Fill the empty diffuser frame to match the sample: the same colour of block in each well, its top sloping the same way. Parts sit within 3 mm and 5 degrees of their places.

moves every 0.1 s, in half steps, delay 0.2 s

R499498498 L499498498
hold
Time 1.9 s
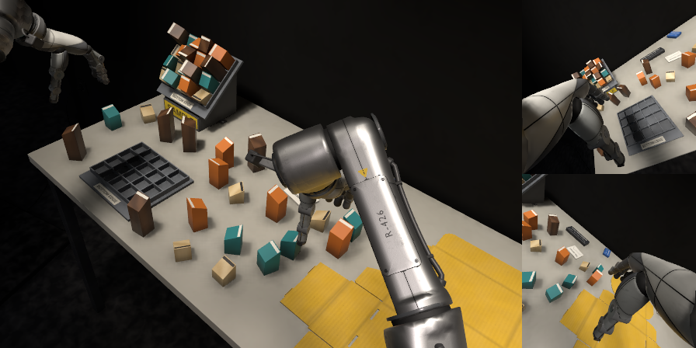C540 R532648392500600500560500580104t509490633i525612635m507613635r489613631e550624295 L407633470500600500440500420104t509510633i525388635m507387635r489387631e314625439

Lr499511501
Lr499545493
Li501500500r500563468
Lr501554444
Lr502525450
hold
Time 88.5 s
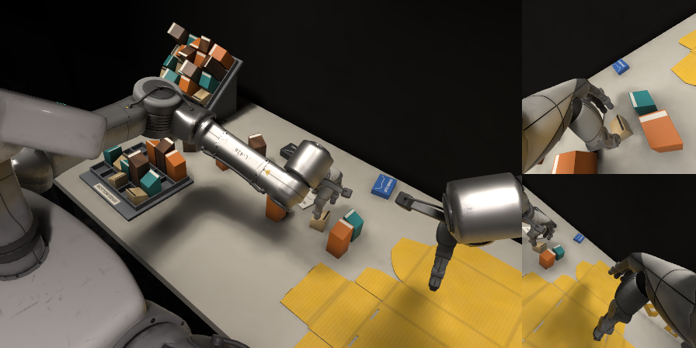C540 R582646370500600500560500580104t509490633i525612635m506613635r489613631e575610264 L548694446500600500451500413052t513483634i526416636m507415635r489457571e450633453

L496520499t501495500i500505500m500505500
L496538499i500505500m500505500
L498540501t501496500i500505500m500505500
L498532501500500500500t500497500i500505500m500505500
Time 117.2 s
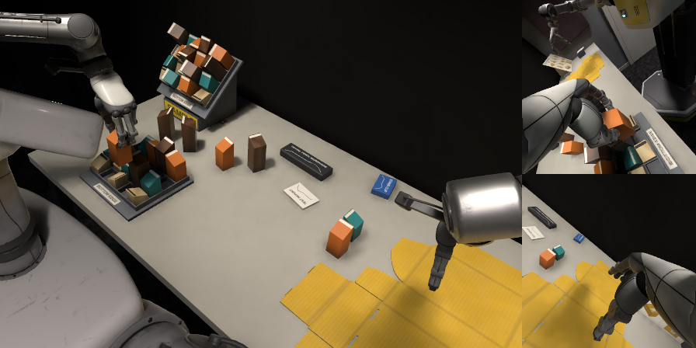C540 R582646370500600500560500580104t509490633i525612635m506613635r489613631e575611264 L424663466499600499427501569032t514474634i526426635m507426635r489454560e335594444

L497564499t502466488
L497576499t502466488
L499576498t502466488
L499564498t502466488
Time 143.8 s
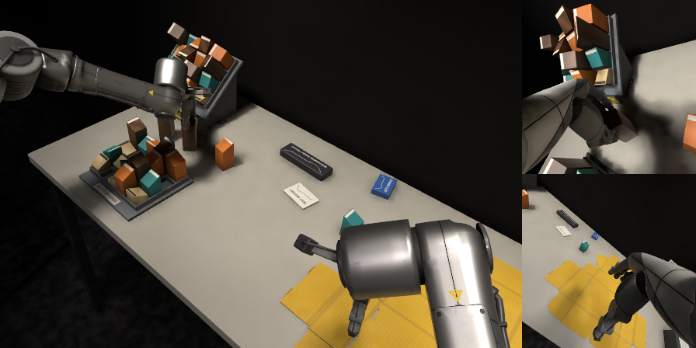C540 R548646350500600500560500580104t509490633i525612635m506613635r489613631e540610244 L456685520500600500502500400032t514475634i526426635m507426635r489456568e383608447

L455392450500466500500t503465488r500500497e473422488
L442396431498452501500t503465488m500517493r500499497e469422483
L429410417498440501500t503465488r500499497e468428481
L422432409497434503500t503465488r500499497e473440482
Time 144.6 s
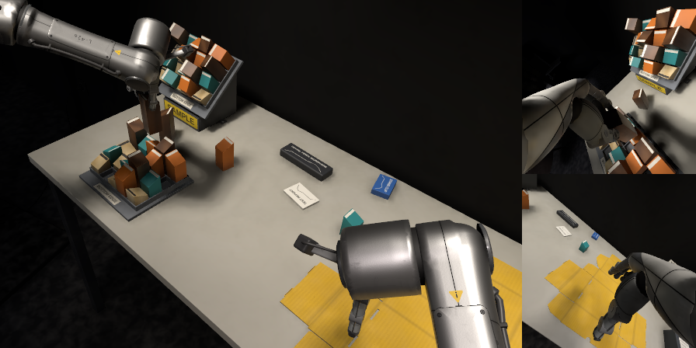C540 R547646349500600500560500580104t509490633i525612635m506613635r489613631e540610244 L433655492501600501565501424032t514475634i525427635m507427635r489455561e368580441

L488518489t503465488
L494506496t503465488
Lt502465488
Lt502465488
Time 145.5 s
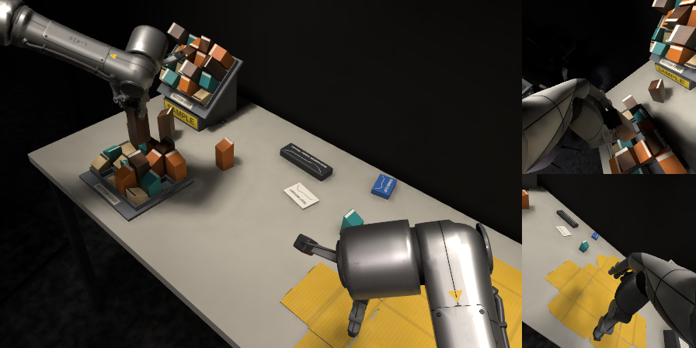C540 R548646350500600500560500580104t509490633i525612635m506613635r489613631e540610244 L430658489499600500573501431032t514475634i525427635m507427635r489454560e368580441

Lt502465488
Lt502465488
Lt502465488
L497502499t502465488
L499508498501502497500t502465488
L499526498t501465488
L497552499502502499500t501465488
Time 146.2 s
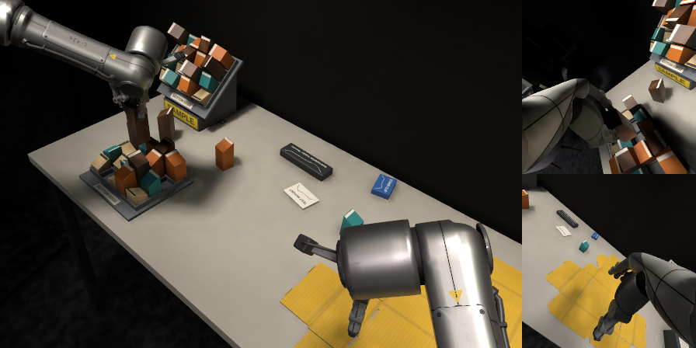C540 R548646350500600500560500580104t509490633i525612635m506613635r489613631e540610244 L429659489499600500572501431032t514475634i525427635m507427635r489454560e368581441

L496572499t501465488
L498580501t501465488e515540514
L497570499t501465488e519538512
L497554499t501465488e516530509
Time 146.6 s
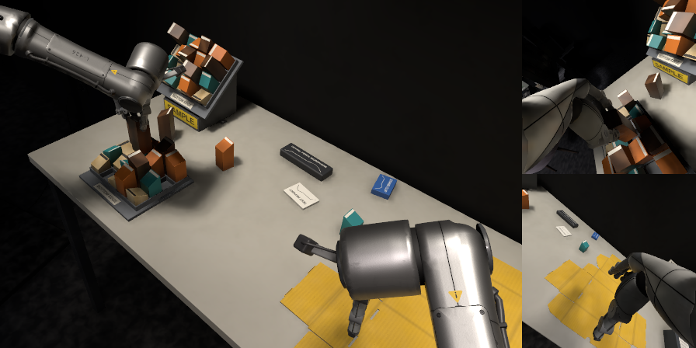C540 R548646350500600500560500580104t509490633i525612635m506613635r489613631e540611244 L430671489500600501572501430032t514475634i525427635m507427635r489454560e370588444

L496536499t501465488e511522507
L497522499t501465488e510514503
L497516499t501465488
L497516499t501465488
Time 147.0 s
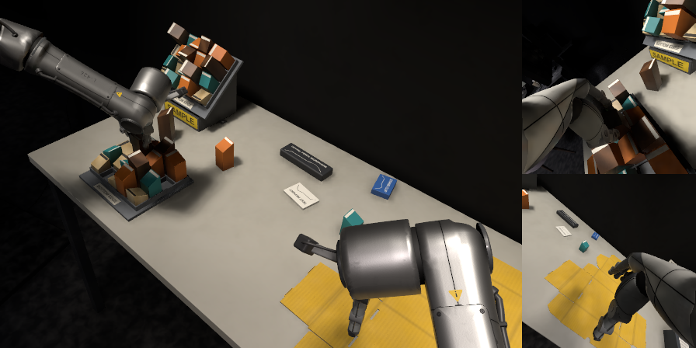C540 R548646350500600500560500580104t509490633i525612635m506613635r489613631e540610244 L430682489500600501572501430032t514475634i525427635m507427635r489454560e372592445

L497514499t501465488
L497510499t501465488
L497506499t501465488
Lt500465488
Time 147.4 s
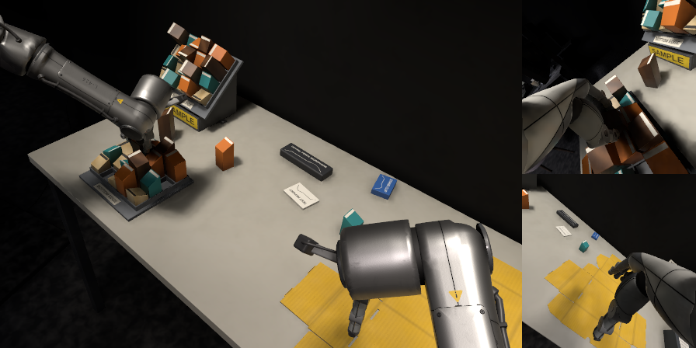C540 R548646350500600500560500580104t509490633i525612635m506613635r489613631e540610244 L430686489500600501572501430032t514475634i525427635m507427635r489454560e372594446

Lt500465488i498519494
Lt500465488
Lt500465488
Lt499482495i499510497m500509497
L497504499t500499500i499500500m500501500
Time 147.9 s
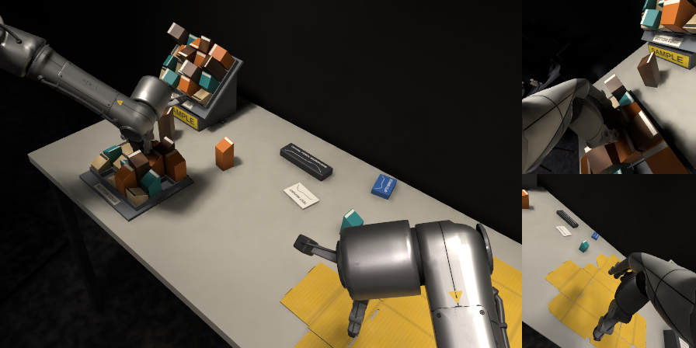C540 R548646349500600500560500580104t509490633i525612635m506613635r489613631e540611244 L430686489500600501571501430032t514475634i526427635m507427635r489454560e372594446

Lt500501500i500499500m500499500
hold
Lt500501500i500499500m500500499
Lm500500499
L499494498t499505500i499496500m500496500r500500501
L501480497t499509500i500491499m500491500r500502505
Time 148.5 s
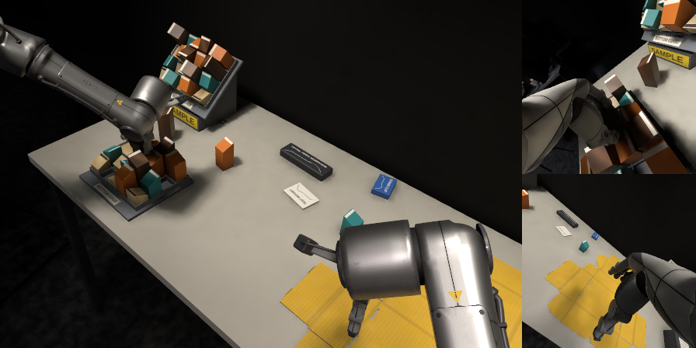C540 R547646349500600500560500580104t509490633i525612635m506613635r489613631e540611244 L430686489500600501571501430036t514476634i526424636m507424635r489454560e372594446

L508460497t499508500m500491500r500501506
L515444495500504500500t499503500i500495500m500495500r500501506
L518446492r500501506
L516468492498504501500
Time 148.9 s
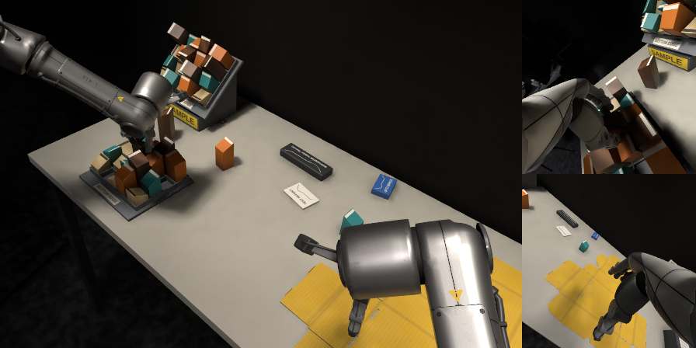C540 R548646350500600500560500580104t509490633i525612635m506613635r489613631e540610244 L431680488500600501571501430053t513484634i526416635m507415635r489455565e372591445

L511486496t500499500r500501503
hold
Lr500500501
hold
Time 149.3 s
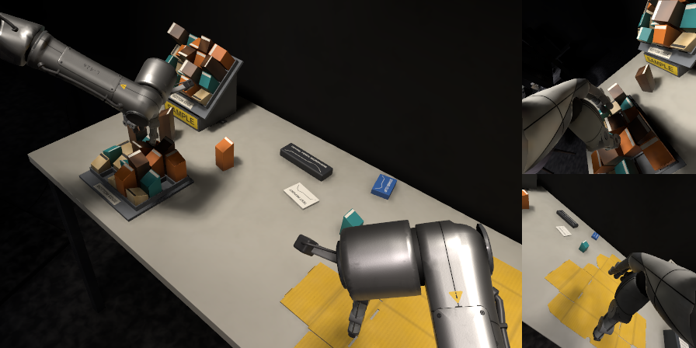C540 R548646350500600500560500580104t509490633i525612635m506613635r489613631e540611244 L435675487500600500569500428052t513483634i525415635m507415635r489456570e373589444

hold
hold
hold
B506497500
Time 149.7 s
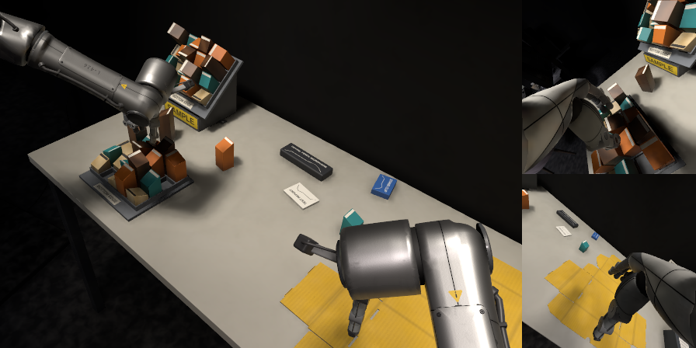C540 R548646350500600500560500580104t509490633i525612635m506613635r489613631e540610244 L434675487500600500569500428052t513483634i525415636m507415635r489456571e373589444

B517492500
B529487500
B539483500
B545479500
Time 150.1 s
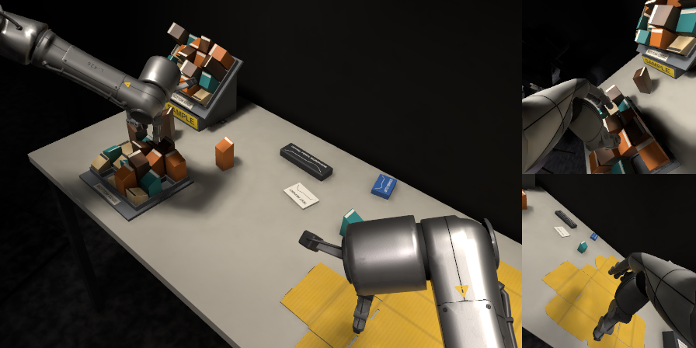C540 R553645353500600500560500580104t509490633i525612635m506613635r489613631e546611248 L440674490500600501569500428052t513483634i525415635m507415635r489456571e380589447

B548478500
B546479500
B542481500
B534484501
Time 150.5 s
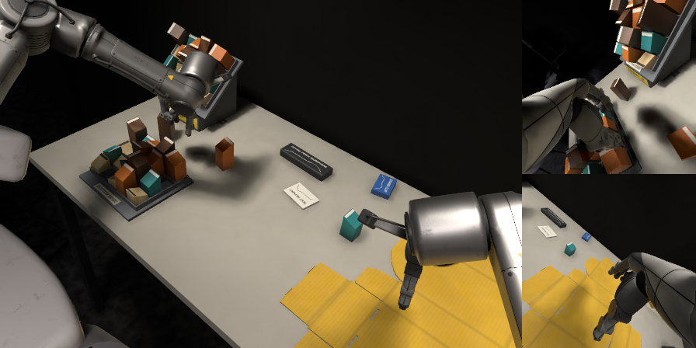C540 R573646364500600500560500580104t509490633i525612635m506613635r489613631e565611257 L460675501500600500569501428052t513483634i525415635m507415635r489456571e398589458

B524489501
B512495500
hold
hold
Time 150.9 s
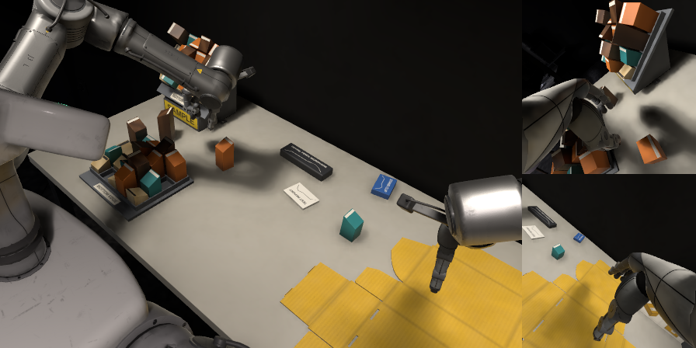C540 R584646370499600500560501580104t509490633i525612635m506613635r489613631e575610263 L470675507499600500570501428052t513483634i525415635m507415635r489456571e408589463

hold
hold
hold
hold
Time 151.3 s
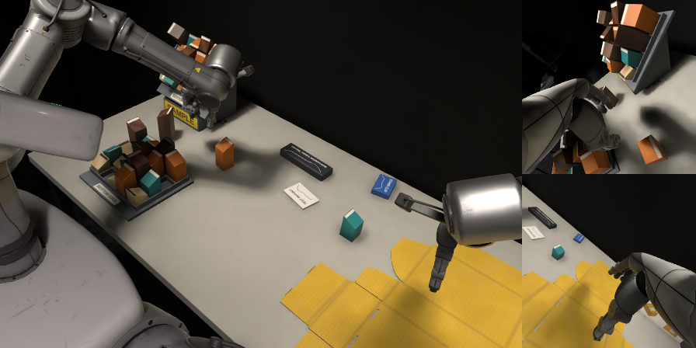C540 R583646369500600500560500580104t509490633i525612635m506613635r489613631e575611263 L469674507500600500570500428052t513483634i525415636m507415635r489456571e408589463

hold
hold
hold
hold
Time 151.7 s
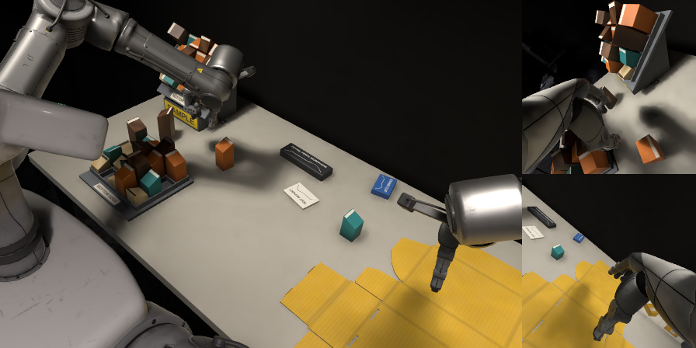C540 R583646369500600500560500580104t509490633i525612635m506613635r489613631e575610263 L470675507500600500570500428052t513483634i525415635m507415635r489456571e408589463

L504492499500502500500
L513486494
L531496487500506500500
L549516483500510500500
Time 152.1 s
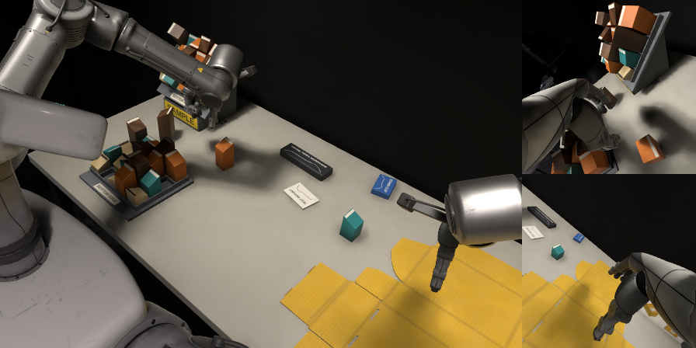C540 R583646369500600500560500580104t509490633i525612635m506613635r489613631e575611263 L471673506500600500569500428052t513483634i525415636m507415635r489456571e409588463

L557538482499512498500
L554550484499512498500
L533544491
L511532494500504500500
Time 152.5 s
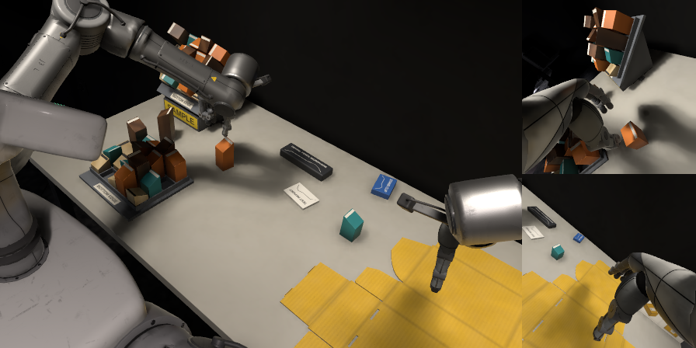C540 R583646369500600500560500580104t509490633i525612635m506613635r489613631e575611263 L483680503500600500563500422052t513483634i525415636m507415635r489456571e418594463

L499514498e510508499
hold
hold
hold
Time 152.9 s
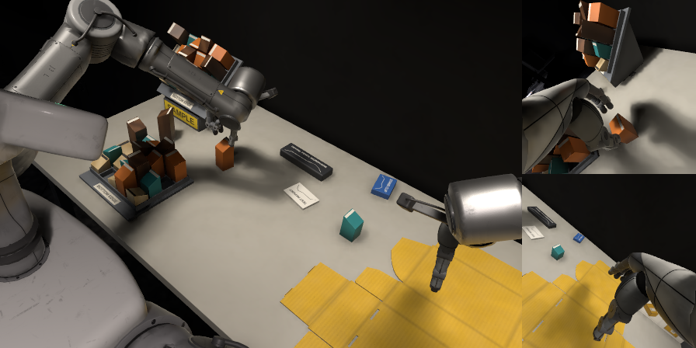C540 R583646369500600500560500580104t509490633i525612635m506613635r489613631e575611263 L484685502499600500562500421052t513483634i525415636m507415635r489456571e421596463

L497522499501500497500t500498500i500502500m500502500
L497546499t501495500i500505500m500505500
L497550499
L498536501t501496500i500505500m500505500
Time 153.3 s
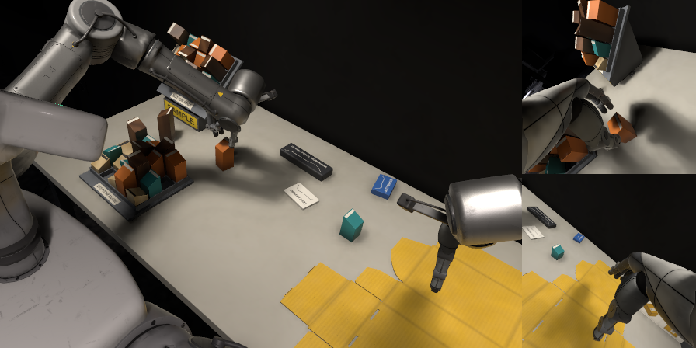C540 R583646369500600500560500580104t509490633i525612635m506613635r489613631e575611263 L484689502500600500562500421048t513481634i525417636m507417635r489456571e421599464

L497518499t501497500i500505500m500505500
Lt500497500i500505500m500505500
Lt500497500i500505500m500505500
Lt501497500i500505500m500505500
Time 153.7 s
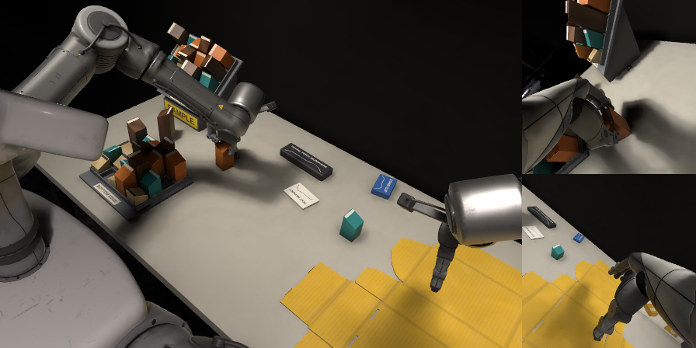C540 R583646369500600500560500580104t509490633i525612635m506613635r489613631e575611263 L485694502500600500562500421037t514477634i525423636m507424635r489456571e422602464

Lt499500500i500501500m500501500
L496496501t501487498i499506499m500505498r500500499
L496482499t502473492i499512496m499511495r500500497
L491460499500504500500t504464488i498517495m499516494e492474496
L478426497500514500500t503466488m499516493r500500497e465448495
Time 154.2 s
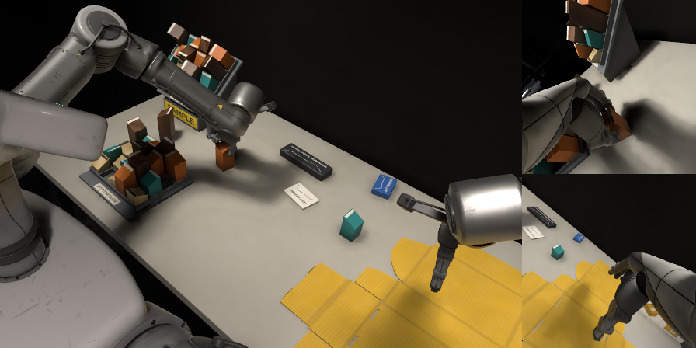C540 R583646369500600500560500580104t509490633i525612635m506613635r489613631e575611263 L484694502500600500562500421034t514476634i525426636m507426635r489456571e422601464

L458398495500526500500t503466488i498519494m499518493r500500497e429434497
L428390493500544500500t503466488r500500497e380428495
L401398490500562500500t503466488r500500497e337436488
L380418489498576501500t503466488r500499497e304460477
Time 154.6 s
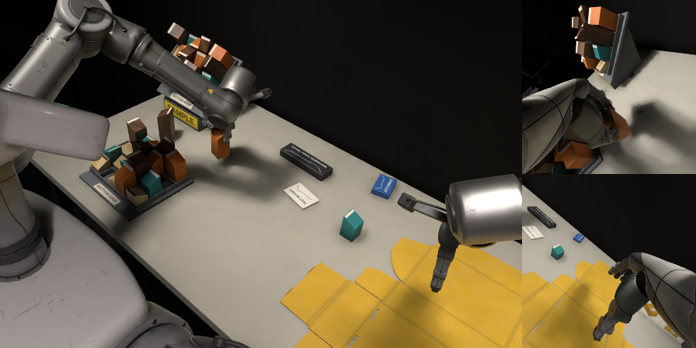C540 R583646369500600500560500580104t509490633i525612635m506613635r489613631e575610263 L479677502501600501550500413032t515474634i526426635m507426635r489456566e406587463

L366434487498586501500t503466488r500499497e285486460
L359456485498590501500t503466488r500499497e275512438
L357472484497592499500t503466488e287532417
L362492486497590499500t503466488r500499498e316544407
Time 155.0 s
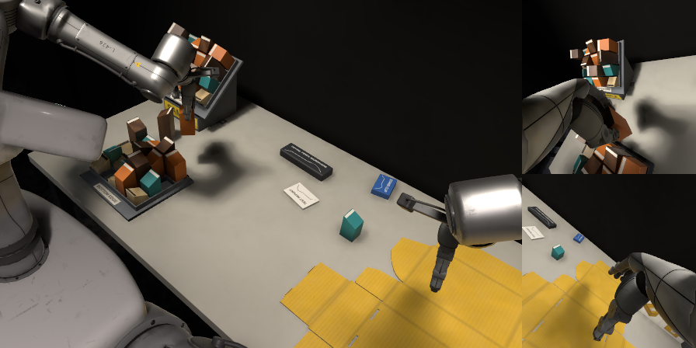C540 R583646369500600500560500580104t509490633i525612635m506613635r489613631e575611263 L453661499500600500495500400032t514474634i526426635m507426635r489455563e361583455

L377506487499580498500t503466488
L415520491499556498500t503466488r499498499
L454526497500530500500t503466488
L483518500500512500500t503466488
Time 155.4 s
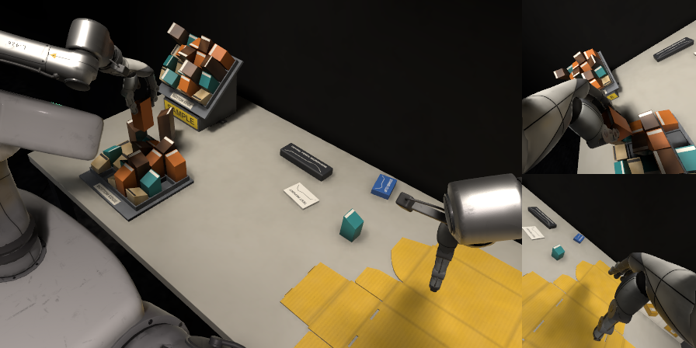C540 R582646369500600500560500580104t509490633i525612635m506613635r489613631e575611263 L426660496500600500438500421032t514474634i526426635m507426635r489454560e330592438

Lt503466488
Lt503466488
Lt503466488
Lt503466488
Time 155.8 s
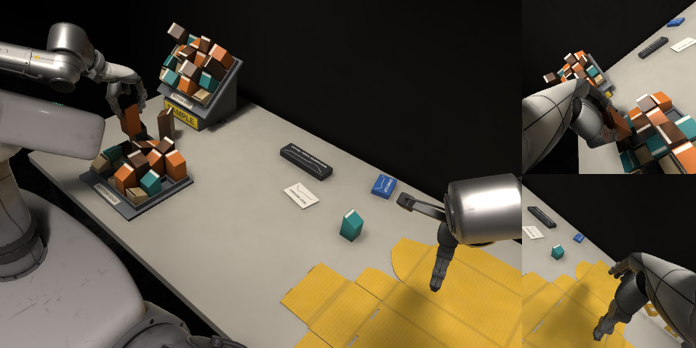C540 R583646369500600500560500580104t509490633i525612635m506613635r489613631e575611264 L423664496501600500432500427032t514474634i526426635m507426635r488453560e329593436

Lt503466488
Lt503466488
Lt503466488m500517494
L499498498t503466488
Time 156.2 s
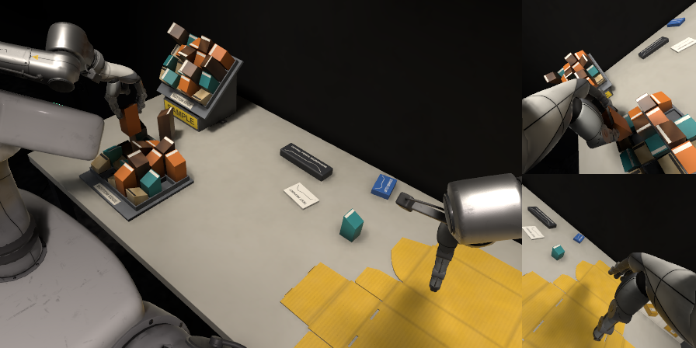C540 R583646369500600500560500580104t509490633i525612635m506613635r489613631e575611264 L423664496501600500432500427032t514474634i526426635m507426635r488453560e329593436

Lt503466488
Lt503466488
L499498498t503466488
L499502496t503466488
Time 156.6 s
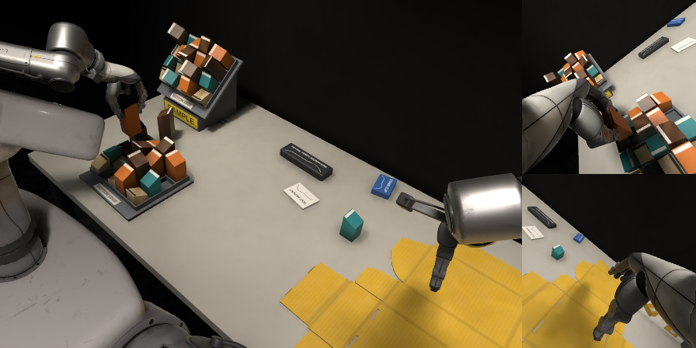C540 R583646369500600500560500580104t509490633i525612635m506613635r489613631e575611263 L423664496501600500432500427032t515474634i526427635m508426635r488453560e329593436

L498508494500496500500t503466488
L498528494t503466488
L498554494t503466488
L499572496t503466488
L499580498t503466488
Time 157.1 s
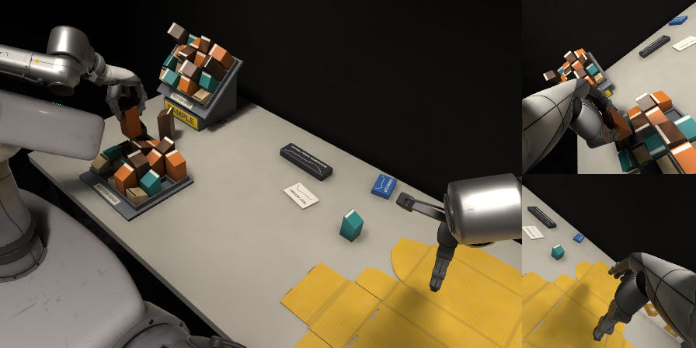C540 R583646369500600500560500580104t509490633i525612635m506613635r489613631e575611263 L423668496500600500433500426032t515474634i526427635m508426635r488453560e330594438

L499574498t503466488
L497558499t503466488
L497538497t503466488
L499524496t503466488
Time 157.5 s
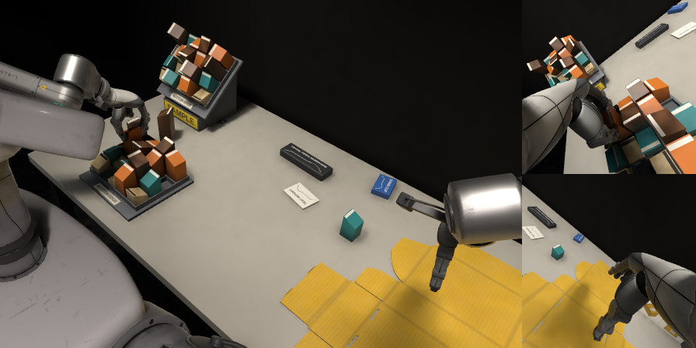C540 R583646369500600500560500580104t509490633i525612635m506613635r489613631e575611263 L423684496500600499433500426032t515474634i526427635m508426635r488453560e333596442

L499516498t503466488
L500514500t503466488
L497514499t503466488
L499510498t503466488
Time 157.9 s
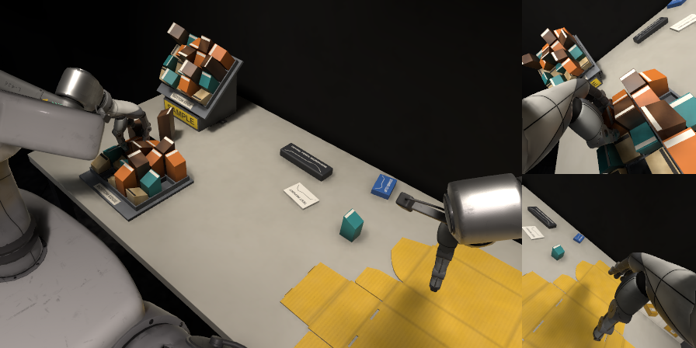C540 R583646369500600500560500580104t509490633i525612635m506613635r489613631e575611263 L423690495500600500433500426032t515474634i526427635m508426635r488453560e334598444

L499506498t503466488
Lt503466488
Lt503466488m498518493
Lt503466488
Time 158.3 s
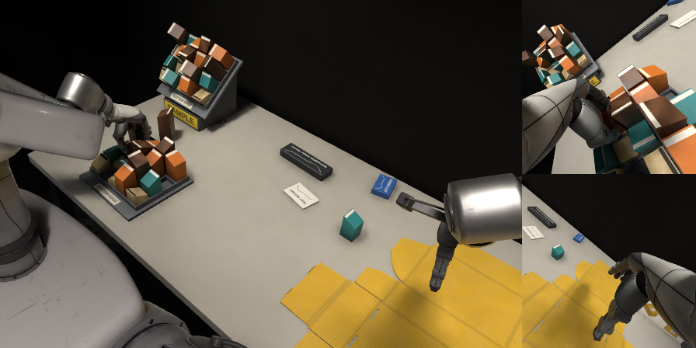C540 R583646369500600500560500580104t509490633i525612635m506613635r489613631e575611263 L423692495501600500433500426032t515474634i526427635m508426635r488453560e335599445

Lt503466488
L499500498t501482496i499509498m500509497
Lt500499500i501500500m501500500
Lt500501500i500499500
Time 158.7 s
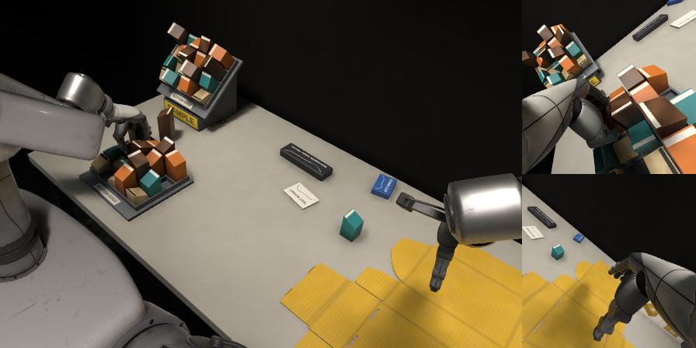C540 R583646369500600500560500580104t509490633i525612635m506613635r489613631e575611263 L423692496501600500433500426032t514474634i526426635m507426635r488453560e335599445

Lm500499500
Lt500500499i499499500
L497498499i500499500m500499500
L497490499t499504500i500495500m500495500
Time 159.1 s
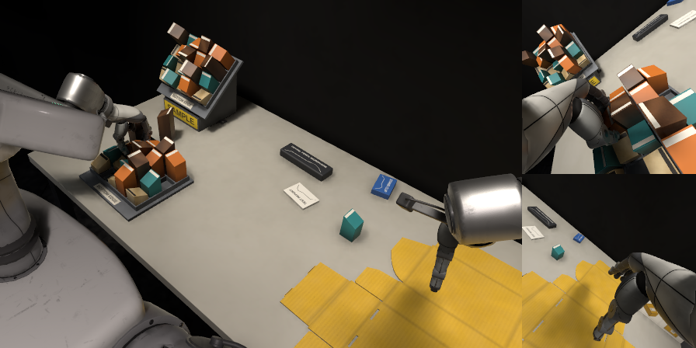C540 R583646369500600500560500580104t509490633i525612635m506613635r489613631e575611263 L423692495501600500433500426036t514477634i526425636m508424636r488453560e335599445

L499476498m499494499r500502505
L503460503500496500500r501503507
L507442514501492502500t500500501m499499500r501502508
L517436538501482502500t500499500r500501506
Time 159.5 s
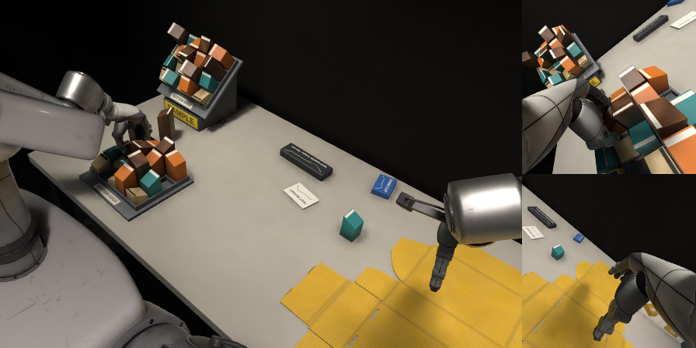C540 R583646369500600500560500580104t509490633i525612635m506613635r489613631e575611263 L423689496501600499433500426044t514480634i526420636m507419635r488454563e334597443

L532442569500468500500r500501504
L543456595500458500500e577480552
L551470610501450502500r500500501
L552486607503450501500r500500501
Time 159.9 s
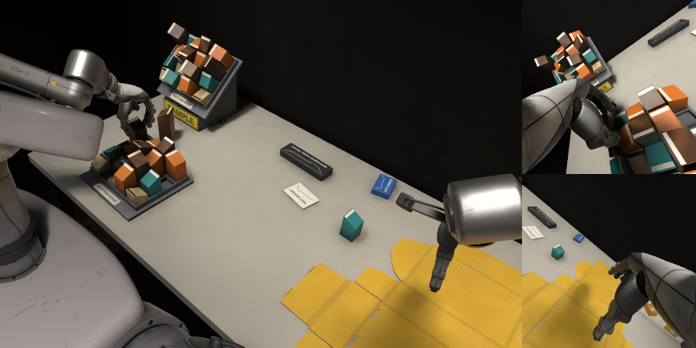C540 R583646369500600500560500580104t509490633i525612635m506613635r489613631e575611264 L428677506501600499447500415044t514479634i526420636m507419635r489456570e342594449

L548504596503456501500
L533516571503468501500
L517524538504480501500
L505520515
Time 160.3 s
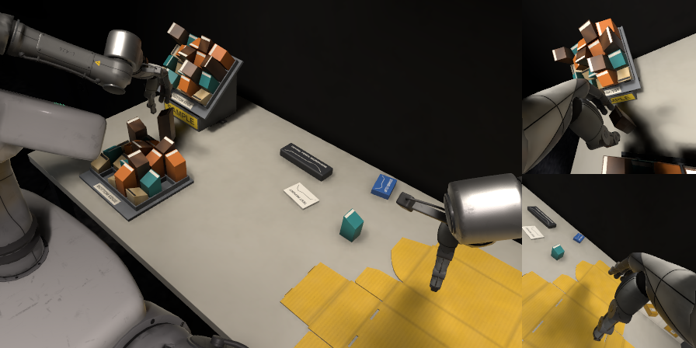C540 R583646369500600500560500580104t509490633i525612635m506613635r489613631e575611263 L439676528500600498478498403044t514479634i526420636m507419635r489457571e362594459

L499510504
hold
hold
hold
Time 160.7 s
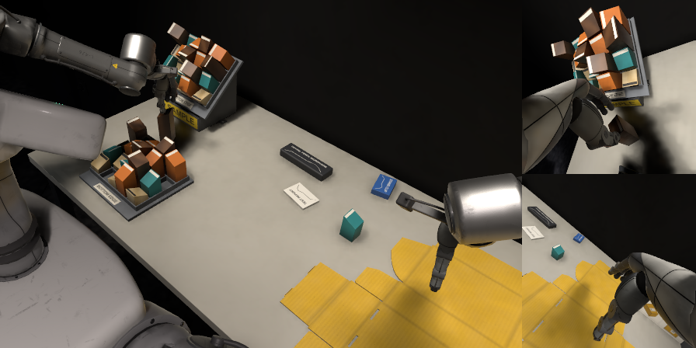C540 R583646369500600500560500580104t509490633i525612635m506613635r489613631e575610263 L440679532500600500483500401044t514479634i526420636m507419635r489457571e364596461

L499518498e513504506
L497534497
L497536499
L497524499500500500500
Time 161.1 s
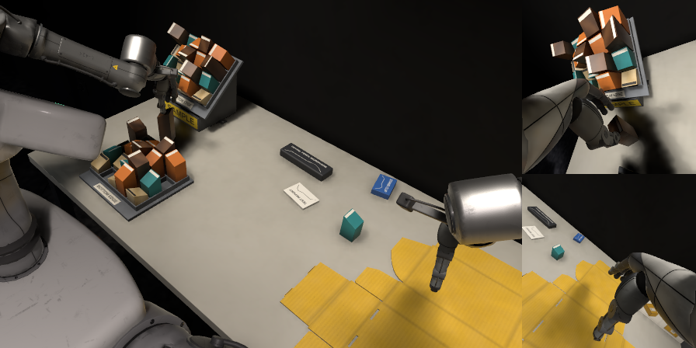C540 R583646369500600500560500580104t509490633i525612635m506613635r489613631e575610263 L440682531500600500483500401044t514479634i526420636m507419635r489457571e366597462

L497512499
hold
L499498498
hold
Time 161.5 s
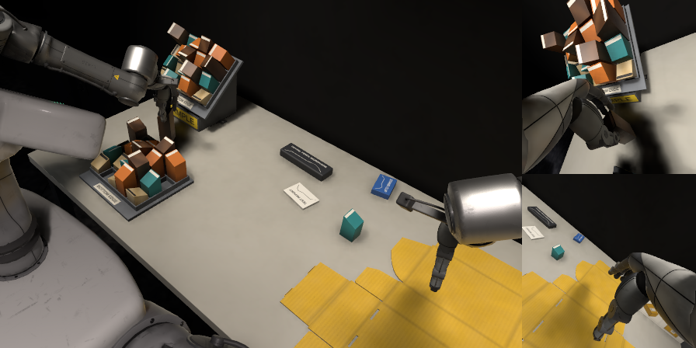C540 R583646369500600500560500580104t509490633i525612635m506613635r489613631e575610263 L440687531500600500483500401044t514479634i526420636m507419635r489457571e366599462

Lt500499500i500502500m500502500
Lt501496500i500506500m500505500
Lm500505500
L499500498t501496500i500506500m500505500
Lt500501500i499501500m500505500
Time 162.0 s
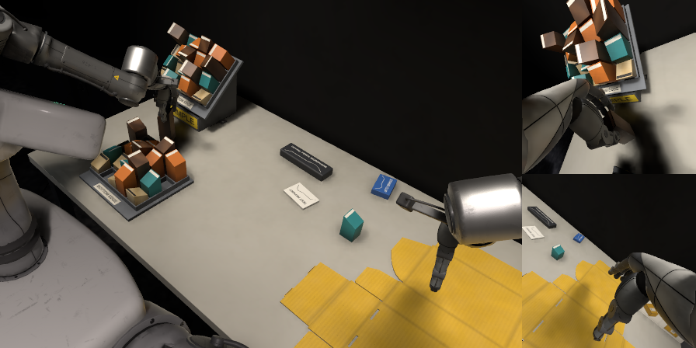C540 R583646369500600500560500580104t509490633i525612635m506613635r489613631e575610263 L440687531500600500483500401037t514477634i526424636m507423635r489457571e366599462

Lm500505500
L497496499t500493499i499505499m500503499
L499482498t502478495i499511497m500507497r500500497
L500460494t504466490i498516495m499513494
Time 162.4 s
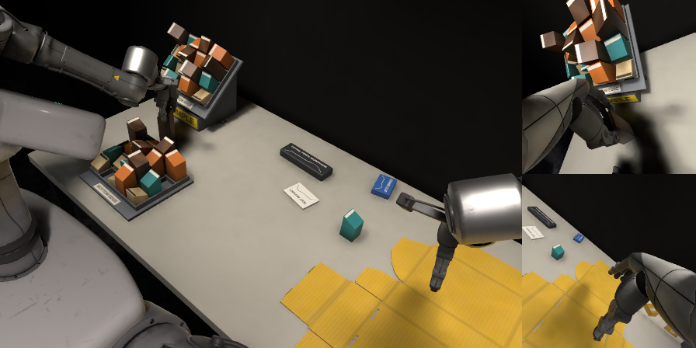C540 R583646369500600500560500580104t509490633i525612635m506613635r489613631e575610263 L440687531500600500483500401036t514478634i525426636m507427636r489457571e366599462

L502426480500506500500t504464488i498518494m499516493r500500497
L501398461500512500500t504465488i498519494r500500497e472452474
L506390432500518500500t504465488r500500497e460450465
L510396406500526500500t503465488r500500497e453458461
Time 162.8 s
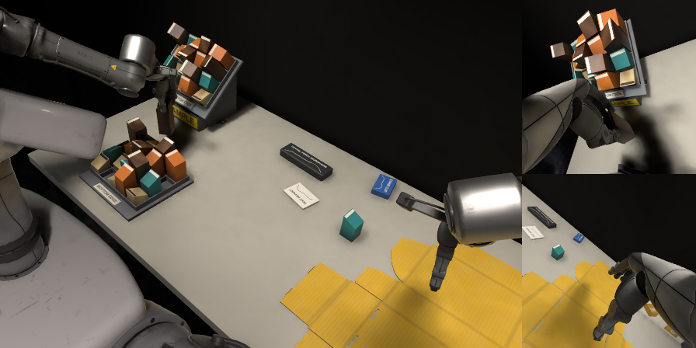C540 R583646369500600500560500580104t509490633i525612635m506613635r489613631e575610263 L441673528500600500479500402032t514475634i525427635m506427635r489457568e362592459

L513418385498534501500t503465488r500499497e449472463
L516436374498538501500t503465488r500499497e452480464
L516460363498540501500t503465488r500499497e455488467
L517480359498540501500t503465488r500499497
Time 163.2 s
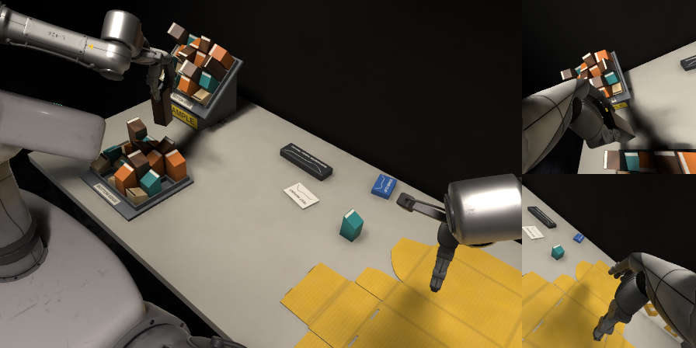C540 R583646369500600500560500580104t509490633i525612635m506613635r489613631e575611263 L444655505500600501458501409032t514475634i526427635m506427635r489456564e350586450

L516506368496538501500t503465488
L513528385496534501500t503465488r500499499
L508538425497522499500t503465488r500498499
L504536463497510499500t503465488
